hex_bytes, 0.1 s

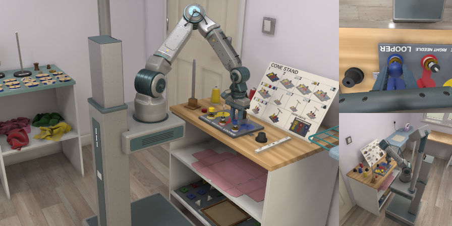R 321 699 1560, 0 100 1, -63 0 78, 29. Base. Camera 1524, 0 39 92, 100 -1 0

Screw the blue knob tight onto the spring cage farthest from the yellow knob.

8057FD80180480C807998800800800
